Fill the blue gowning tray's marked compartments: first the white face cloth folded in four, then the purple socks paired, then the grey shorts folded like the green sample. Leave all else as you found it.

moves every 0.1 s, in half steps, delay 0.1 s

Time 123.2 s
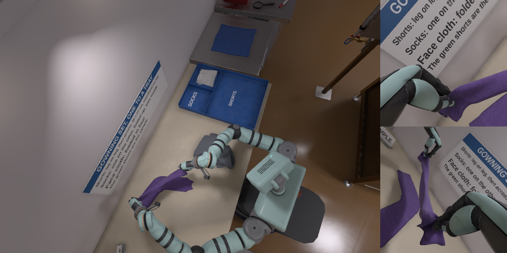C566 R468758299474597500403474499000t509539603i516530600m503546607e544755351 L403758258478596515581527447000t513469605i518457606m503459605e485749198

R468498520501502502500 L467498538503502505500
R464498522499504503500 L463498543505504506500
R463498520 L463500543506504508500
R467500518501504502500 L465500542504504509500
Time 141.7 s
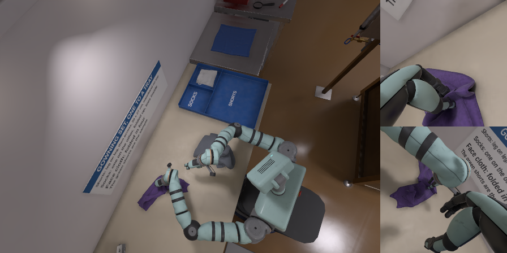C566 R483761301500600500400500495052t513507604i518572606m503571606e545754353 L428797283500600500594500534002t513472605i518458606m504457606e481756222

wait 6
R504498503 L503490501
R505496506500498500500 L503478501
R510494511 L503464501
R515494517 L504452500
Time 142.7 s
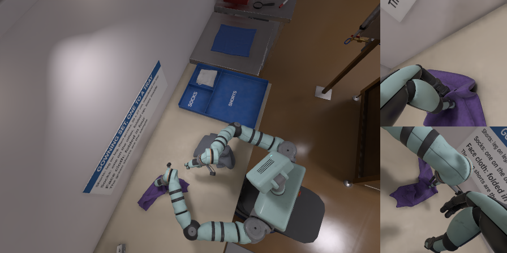C566 R483760302500600500400500494052t513507604i518572606m503571606e546754355 L428793283500600500594500534002t513472605i518458606m504457606e481754222

R520492523498500501500 L506444499500502500500
R523492529 L506442499500504500500
R528492535 L505440502500508500500
R531490541 L504440500500510500500
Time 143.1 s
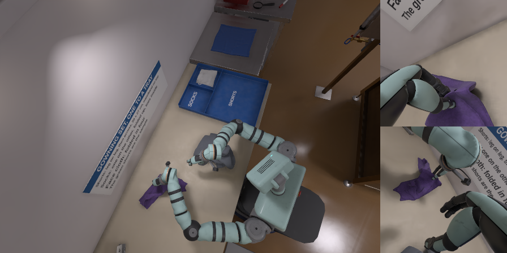C566 R488759308499600500400499494052t513507604i518572606m503571606e550754361 L428781283500600500595500530002t513472605i518458606m504457606e482749222

R533488544 L504440500500508500500
R533488544 L504438500500508500500
R533490544 L506440499500510500500
R533490544 L506440499499510503500
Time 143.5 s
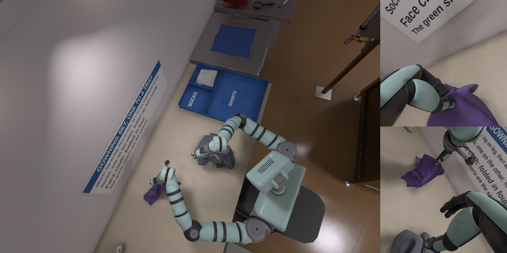C566 R495758318499600499400499494052t513507604i518572606m503571606e556753370 L428768283500600500597500524002t513472605i518457606m504457606e483744223

R532492542e526510530 L505440497499512503500
R528492540e524512526 L506440499500514500500t506455471
R525494539e524508526 L506440499500514500500
R527494538e523510524 L506442499500514500500
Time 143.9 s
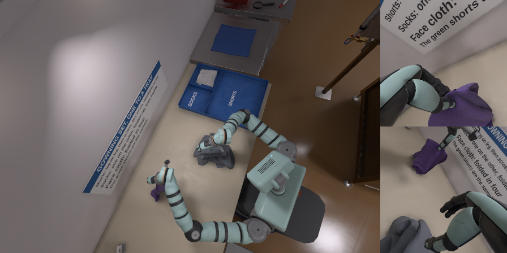C566 R501756327499600499400499494052t513507604i518572606m503571606e562754377 L429756283500600500599500514002t513472605i518457606m504457606e484739223

R525494537e525508524 L508442498500514500500
R524494535e527506523 L509442500500516500500
R525496532e523508520 L509444500501514502500
R521496530e519510515 L508450498501512502500
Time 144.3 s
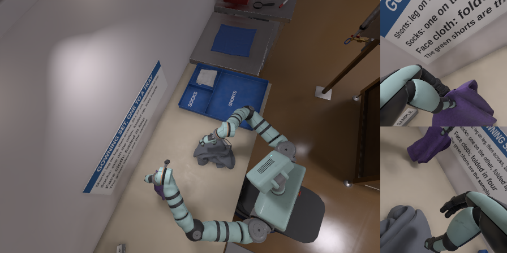C566 R506756335499600499400499494052t513507604i518572606m503571606e569755383 L430743283500600500600500503002t514472605i518457606m504457606e486734225

R516496523 L506462499500510500500
R511496514 L506470499500508500500
R508498507 L505484497
hold
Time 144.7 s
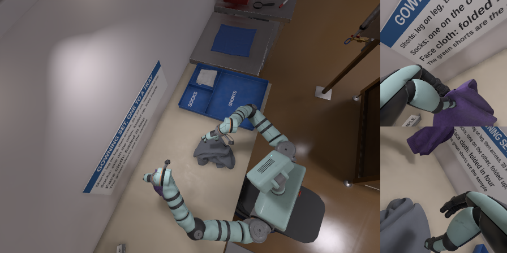C566 R508756339499600499400499494052t513507604i518572606m503571606e572756385 L431737283500600500600500497002t514472605i518457606m504457606e487731226

hold
hold
R502496499
hold
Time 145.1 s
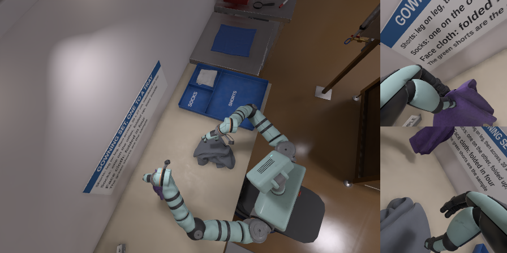C566 R508756339500600499400500494052t513507604i518572606m503571606e572756385 L431737283500600500600500497002t514472605i518457606m504457606e487731226

hold
hold
hold
hold
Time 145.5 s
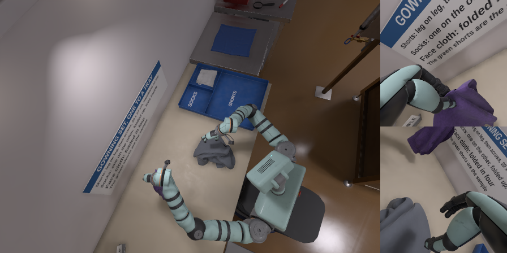C566 R508756339500600499400500494052t513507604i518572606m503571606e572756385 L431737283500600500600500497002t514472605i518457606m504457606e487731226

R501498497 L503498496
hold
hold
hold
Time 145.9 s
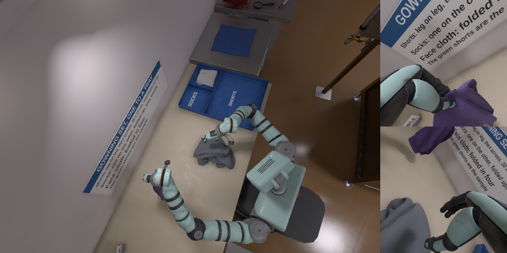C566 R508756339500600499400500494052t513507604i518572606m503571606e572756385 L431738283500600500600500497002t514472605i518457606m504457606e487732226

hold
hold
hold
hold
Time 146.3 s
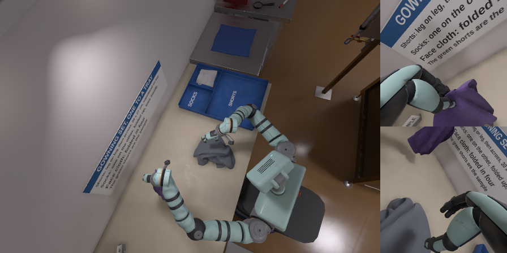C566 R508756339500600499400500494052t513507604i518572606m503571606e572756385 L431738283500600500600500497002t514472605i518457606m504457606e487732226

L496506500
L487516500
L482524500
L484528499
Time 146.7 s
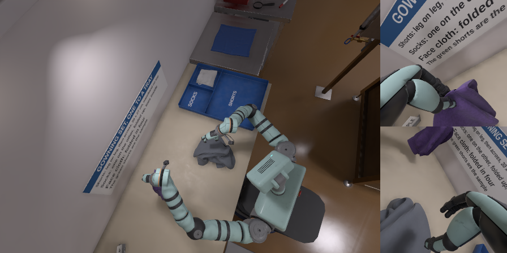C566 R508756339500600499400500494052t513507604i518572606m503571606e572756385 L428741283500600500600500497002t514472605i518457606m504457606e486734226

L490530498
L497532499
L513530498
L528526498500502500500
